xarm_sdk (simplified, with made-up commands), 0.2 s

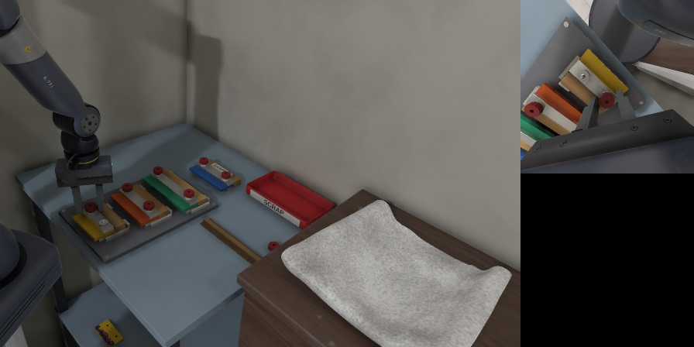R 295 -89 55, 0 0 -100, -48 87 0, 34. Camera -380 -543 652, 84 9 -53, 17 -98 10
arm.set_servo_cartesian([295.2, -89.5, 54.7, 179.9, -0.1, -151.0])
arm.set_gripper_position(260)

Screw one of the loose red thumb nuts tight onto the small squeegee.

arm.set_servo_cartesian([295.1, -89.6, 55.1, 179.9, -0.1, -136.1])
